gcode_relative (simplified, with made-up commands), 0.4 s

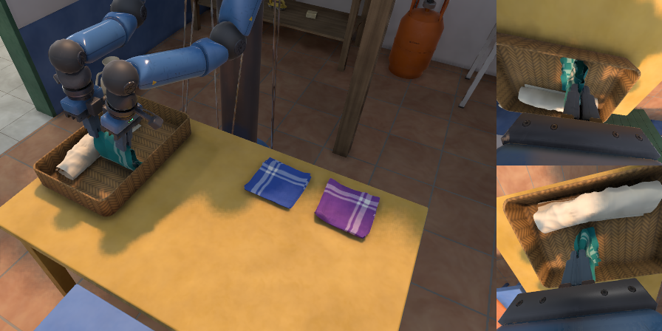R 555 -66 140, 0 0 -100, -100 -1 0, 3. L 554 33 141, 1 -24 -97, 100 1 0, 8. Base. Camera 1028 649 810, -61 -32 -72, -48 88 2

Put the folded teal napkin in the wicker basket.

T1 G91 G1 X-16.3 Y-0.6 Z-6.7 A-0.1 B-2.2 C0.1 S0.4
T2 G91 G1 X-15.9 Y0.3 Z-7.9 A0.1 B-2.1 C-0.2 S4.1
